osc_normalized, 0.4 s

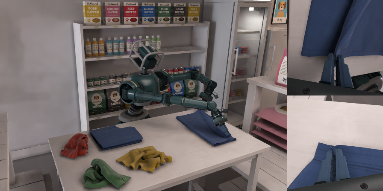R 762 -64 945, 67 -14 -73, -9 -99 10, 5. L 432 231 954, -20 -40 -89, -38 -81 45, 6. Base. Camera 1236 -1597 1723, -57 75 -33, 79 61 1

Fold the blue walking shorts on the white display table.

[0.004, 0.001, -0.010, 0.002, -0.015, -0.005, 1.00, 0.009, 0.021, -0.036, -0.019, 0.004, -0.001, 1.00, 0.000, 0.000, 0.000]
